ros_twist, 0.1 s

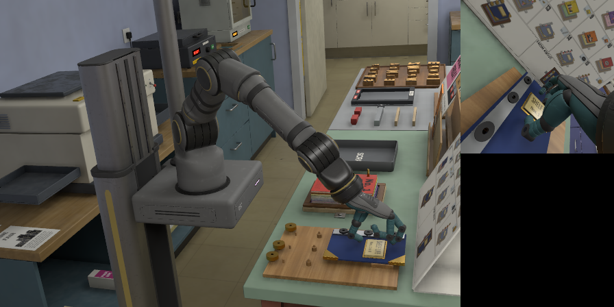R 541 -284 24, -1 -2 -100, 100 0 -1, 33, tips 13 8 92, 13 70 93, 5 36 62. Base. Camera 635 -1274 588, -34 88 -34, 94 32 -10

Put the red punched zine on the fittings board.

twist: {linear: {x: -0.041, y: 0.102, z: 0.154}, angular: {x: -0.25, y: -0.10, z: 0.84}}
gripper: {position: 0.033}
thumb: {thumb_x: 0.000, thumb_y: 0.000, thumb_z: 0.000}
index: {index_x: 0.000, index_y: 0.000, index_z: 0.000}
middle: {middle_x: 0.000, middle_y: 0.000, middle_z: 0.000}
cmd_vel: {linear: {x: 0.000, y: 0.000}, angular: {z: 0.00}}
